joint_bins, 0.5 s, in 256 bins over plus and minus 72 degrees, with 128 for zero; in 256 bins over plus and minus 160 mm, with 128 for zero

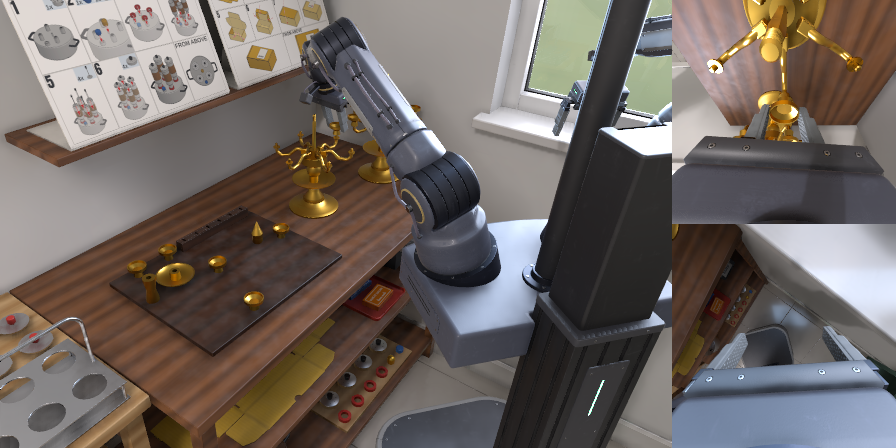R joints -9 -17 -5 130 -30 56 26, 307 -271 304, 25 -5 -97, -17 -99 0, 110. L joints 11 51 12 57 -14 62 -58, 657 230 214, 18 -28 -94, 84 54 0, 41. Torso joints 540. Base. Camera -704 604 799, 81 -23 -54, -25 -97 3

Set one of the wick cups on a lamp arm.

128 128 128 128 128 128 128 255 129 129 128 129 128 126 128 120 128 128 128 128
